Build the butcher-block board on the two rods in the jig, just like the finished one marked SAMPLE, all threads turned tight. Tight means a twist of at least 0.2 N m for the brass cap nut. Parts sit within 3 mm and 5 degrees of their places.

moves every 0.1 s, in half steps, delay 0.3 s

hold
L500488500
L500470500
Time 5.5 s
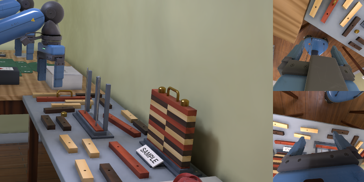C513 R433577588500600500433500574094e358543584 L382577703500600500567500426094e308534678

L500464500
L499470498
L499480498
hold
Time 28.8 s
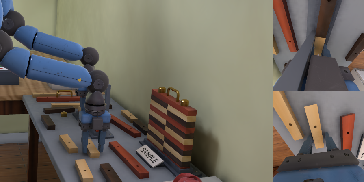C513 R475626567500600500595500533044e400543551 L462619647503600502407503463029e384535647

hold
hold
R500500500500500500460 L500500500500500500517
R500500500500500500460
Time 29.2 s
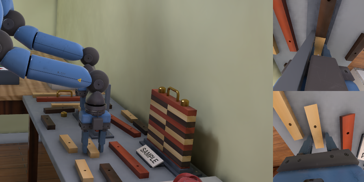C513 R475626567500600500595500533044e400543551 L462619647502600502407503463029e385535647

R500500500500500500460
hold
R499498498500500500465
hold
R500490500 L500490500
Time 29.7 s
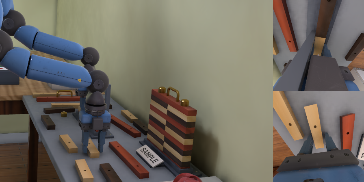C513 R475626567500600500595500533035e400543551 L462619647502600502407503463038e385534647

R498474501 L500478500
R498456504500494500500 L498458501
R499442508500484500500 L497434500
R502438517500468500500 L499416498
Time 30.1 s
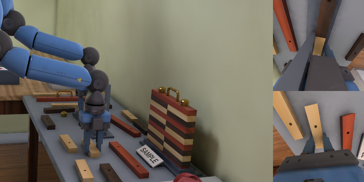C513 R475625567500600500595500533029e400543551 L462618647502600502407503463046e384535647

R502442530500446500500 L500410500
R505448539500430500500 L500410500
R504452541500426500500 L500410500
R504452541500426500500 L502414499
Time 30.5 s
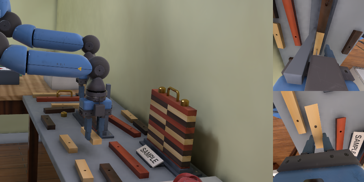C513 R475612570501600500587499550029e398544551 L462602647503600502407503463046e380537647

R504450541502424499500 L502424499
R504448541502424499500 L494440500500504500500
R505444539500426500500 L486460499500508500500
R506442537500426500500 L467476499498516501500
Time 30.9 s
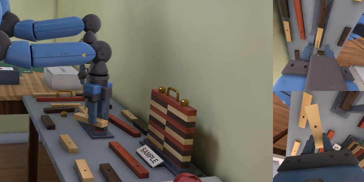C513 R476601579501600500546499589029e400543553 L462583647503600502407503463046e381536647

R508440536500426497500 L445486501500530503500
R506440534500426497500 L433500509501542502500
R508440536499426498500 L428516518501550502500
R507446539499426498500 L433534530500554503500
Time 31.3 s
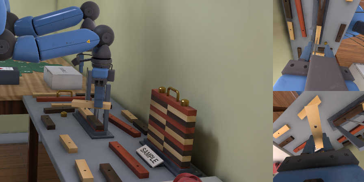C513 R477589588501600501490499599029e404542557 L457575646503600501404503472046e376538647

R507454544499424498500 L445550538500554503500
R505464551499422498500 L458560543500554503500
R504470555500424497500 L463564543501554502500
R500476561502426499500 L465566542501554502500
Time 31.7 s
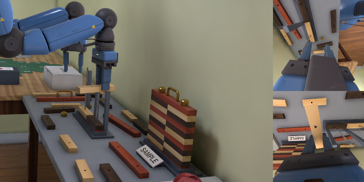C513 R478578595502600502443500582029e408540560 L443579650502600501400502505046e365542648

R497480566502426499500 L465566542501554502500
R491482572500428497500 L465564545500552500500
R487486576500430497500 L463562543500550500500
R486492571500438497500 L468554539500546500500
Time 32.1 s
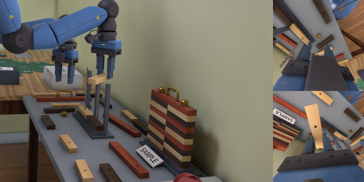C513 R479570609502600503405501530029e414537568 L433595661500600501413500550046e353545649

R486498560502448499500 L474546531500540500500
R489502545502460499500 L480534523501530502500
R493504528502474499500 L488522513501518502500
R496502514502486499500 L495510507500510500500
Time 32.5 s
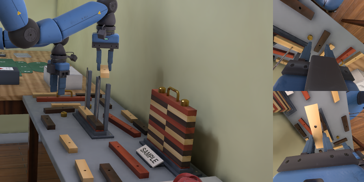C513 R476568625502600504402503480029e415534575 L425608670500600500437500578046e348545649

L497502503
R498500501
R500500500500500500500
hold
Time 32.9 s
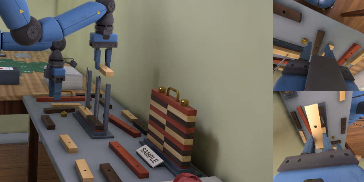C513 R474569631502600505407504463029e415533577 L423612672500600500448500585046e347545649

R500498500
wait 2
R493500498
R488500495
R481502493499500498500
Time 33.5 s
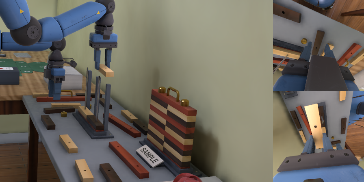C513 R474569631502600505407504463029e415533577 L423612672500600500447500585046e347545649

R479502492
R482504492497502500500
R488504495
R493506498
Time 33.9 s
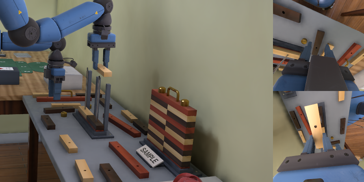C513 R472569630503600505407504463029e413534576 L423612672500600500447500585046e347545649

R498506501
R500508500
R499510498
R497512497
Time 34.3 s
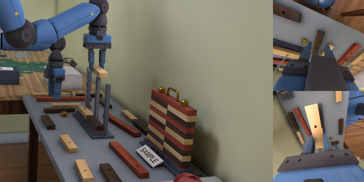C513 R469570629503600504407504464029e411535575 L423612672500600500447500585046e347545649

R499512496
R500514497
R500516500
R500520500497500500500
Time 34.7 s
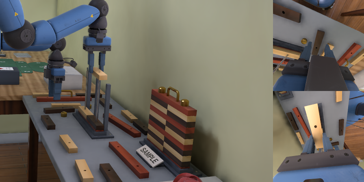C513 R469573629503600504407504464029e411536574 L423612672500600500447500585046e347545649

R500520500494500500500
R500512500
hold
hold
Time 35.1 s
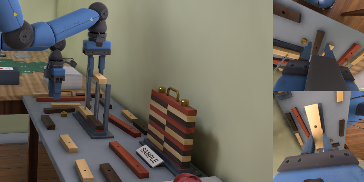C513 R469577628503600503407503464029e410536574 L423612672500600500447500585046e347545649

hold
hold
R500514500 L500506500
R500534500 L500512500
R498552501499500498500 L497518500
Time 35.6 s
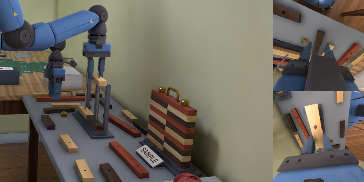C513 R469578628503600502407503464029e410536574 L423612672500600500447500585046e347545649

R498562501 L497522500
R500568500 L497526500500498500500
R500568500500500500500 L498524501
R500568500 L497524500
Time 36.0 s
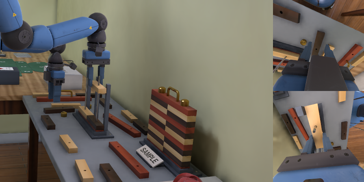C513 R469589629503600501407503464029e409537574 L423616672500600500447500585046e347545649

R500566500 L498526501
R500566500 L500526500
R500564500499500498500 L500522500
R500546500 L500516500
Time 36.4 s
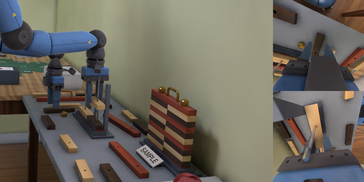C513 R469602629503600500407503463029e409537574 L422621672500600500447500585046e348545649

R500526500 L500510500
R500510500
hold
hold
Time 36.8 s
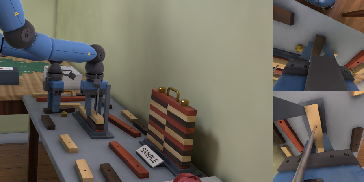C513 R469615629503600500407503463029e411535576 L422626673500600500447500585046e349545650

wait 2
R499500498500500500521 L500500500500500500460
L500500500500500500460
L500498500500500500460
R500500500
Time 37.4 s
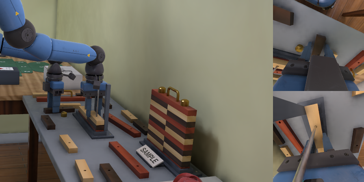C513 R469615629503600500407503464029e411535575 L422626672500600500447500585046e349545650

hold
hold
hold
hold
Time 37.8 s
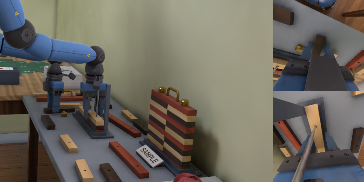C513 R469615629503600500407503464050e411535575 L422626673500600500447500585046e349545650

hold
L500500500500500500468
L500500500
hold
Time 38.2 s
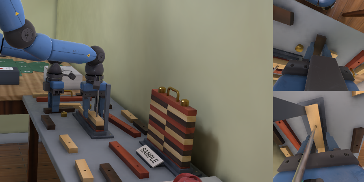C513 R469615629503600500407503464050e411535576 L422626673500600500447500585029e349545650

R500492500 L500492500
R500476500 L500478500
R499452498 L500458497502496499500
R500426500 L505436493502492499500
R500410500 L514424485499478498500
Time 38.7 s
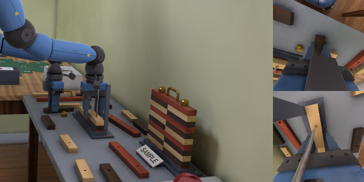C513 R469614629503600500407503464050e410536575 L423625673500600500447500585029e349545649

R499404498 L527422473499462498500
R499406498 L536422465499452498500
R502408499 L541424464497448497500
R504420502 L539424466497446497500
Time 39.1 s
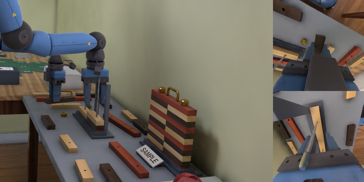C513 R469597629504600500407504464050e409537573 L425610670501600500436501577029e348545649

R508440503 L536424465497444497500
R529452509500500500500 L536424465497444497500
R558454518500500497500 L538424467497446497500
R585452527502500496500 L547428469496448498500
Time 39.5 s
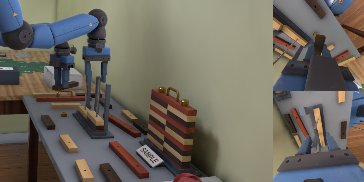C513 R469578629504600500407504463050e411536575 L434593663503600500411503546029e354544649

R604450533503500495500 L559432470495448497500
R613450534503500495500 L570440470496450498500
R611450535503498495500 L580454472496454498500
R602454530503500495500 L581470477496460501500
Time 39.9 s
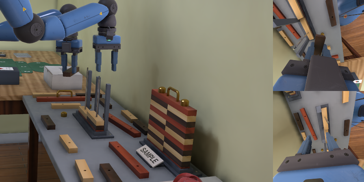C513 R484568634506600501407506464050e424526583 L443577655506600500400506506029e366542649

R585460527503500495500 L569486482496468501500
R563470520 L552496486497476500500
R539480514502500496500 L532502493497484500500
R521488508 L516504497
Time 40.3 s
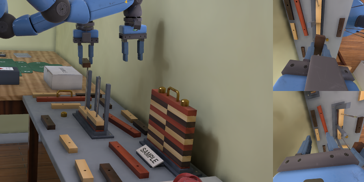C513 R507558641509600503407509463050e440507592 L460568650506600499404505473029e383535648

L504502499500498500500
hold
hold
hold
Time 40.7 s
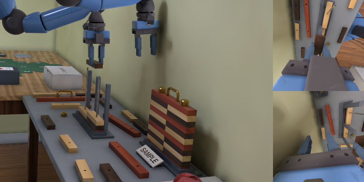C513 R515554644511599504408512463050e444499594 L467569649505600498407504463029e387533648

hold
L492500499
L485500498
L479500494
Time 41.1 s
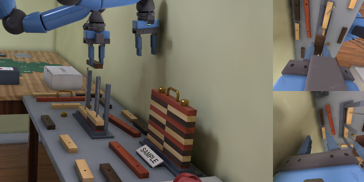C513 R515554644511599504408512463050e444500594 L467569649505600498407504463029e387533648

L478500493501500502500
L482502495
L489504496
L496504498
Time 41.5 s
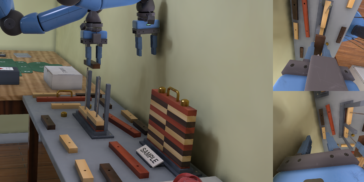C513 R515554644511599504408512463050e444500594 L464569648505600498407504463029e385534648

L499504498
L500506500
L498510501
L496512501
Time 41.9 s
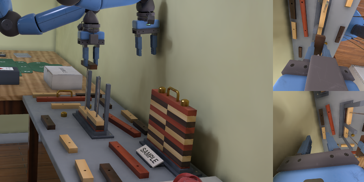C513 R515554644511599504408512463050e444500594 L462570647505600498407504463029e383536647

L496512501
L496514501
L498518501
L500520500503500503500
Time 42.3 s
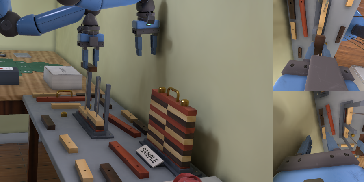C513 R515554644511599504408512463050e444500594 L461572647505600498407504463029e382536648

L500520500505500503500
L500512500
hold
hold
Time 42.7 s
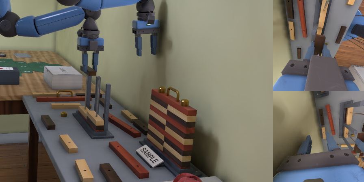C513 R515554644511599504408512463050e444500594 L461576647503600500407503463029e381536647

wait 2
L500516500
L500534500501500502500
L500550500
L500562500
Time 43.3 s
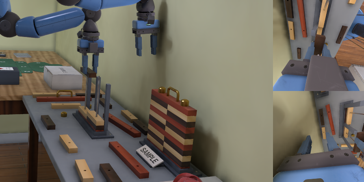C513 R515554644511599504408512463050e444500594 L461577647503600501407503463029e381536647

L498568501
L500566500
L500566500
L500568500
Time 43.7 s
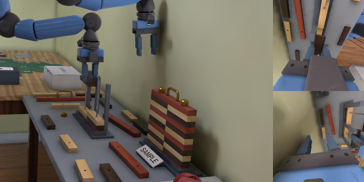C513 R515554644511599504408512463050e444500594 L461588647502600501407503463029e380537647

L500568500
L500564500
L500546500
L498524501503500500500
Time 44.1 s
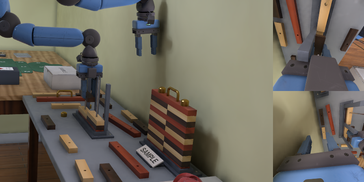C513 R515554644511599504408512463050e444500594 L461606647502600501407503463029e381536647

L498510501
L500502500500500500500
hold
hold
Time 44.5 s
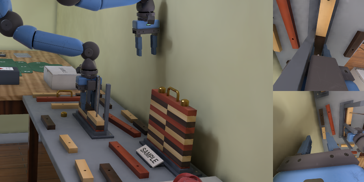C513 R515554644511599504408512463050e444500594 L461615647502600502407503463029e383536647

hold
hold
L498500501500500500515
hold
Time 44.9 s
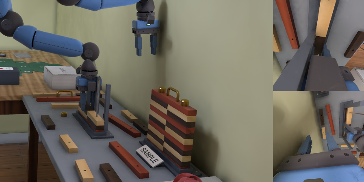C513 R515554644511599504408512463050e444500594 L462615647502600502407503463029e383536647

hold
hold
hold
L500498500
L500488497
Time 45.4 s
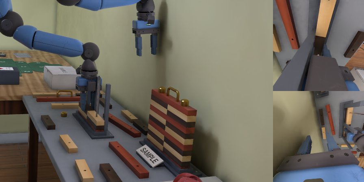C513 R515554644511599504408512463050e444500594 L461615647502600501407503463037e383536647

L500472497
L500450500
L500422500
L500406500
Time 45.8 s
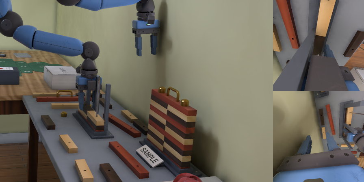C513 R515554644511599504408512463050e444500594 L461612647502600502407503463044e382536647

L500400500
L500400500
L500408500
L498424504502496499500
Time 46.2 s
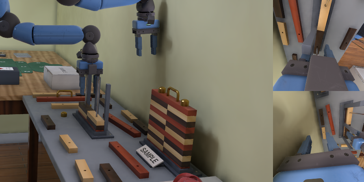C513 R515554644511599504408512463050e444500594 L462593647503600502407503463044e380537647

L495444515502486496500
L487460533500470494500
L478464551501454492500
L475462565501442489500
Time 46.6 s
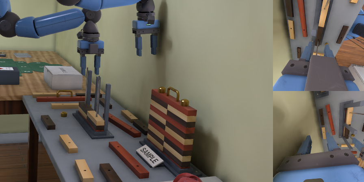C513 R515554644511599504408512463050e444500594 L461577648504600502408505461044e381536647

L471462570499436487500
L470460572497436487500
L473460572495436486500
L473462572495436486500
